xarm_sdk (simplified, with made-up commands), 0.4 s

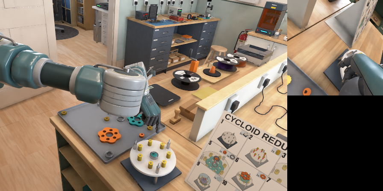R 507 -332 112, -3 17 -99, 15 -97 -17, 72, tips 14 -12 123, 15 106 124, 7 43 74, -10 40 66, -22 39 60. Base. Camera -46 -775 659, 65 56 -51, 70 -70 12
arm.set_servo_cartesian([507.3, -332.0, 112.0, -170.3, 0.2, 8.8])
arm.set_gripper_position(634)
arm.move_thumb(14.5, -12.0, 122.8)
arm.move_index(14.8, 105.7, 123.6)
arm.move_middle(6.6, 43.4, 74.2)
arm.move_ring(-9.7, 39.9, 65.8)
arm.move_little(-21.5, 38.6, 59.6)
base.move(0.0, 0.0, 0.0)

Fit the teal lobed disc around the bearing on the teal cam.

arm.set_servo_cartesian([567.4, -251.1, 81.5, -176.3, 0.2, 12.3])
arm.set_gripper_position(636)
arm.move_thumb(15.5, -12.0, 122.8)
arm.move_index(14.8, 106.0, 123.8)
arm.move_middle(6.4, 43.5, 73.5)
arm.move_ring(-9.8, 39.8, 65.9)
arm.move_little(-21.3, 38.5, 59.6)
base.move(-0.1, 0.0, 0.0)
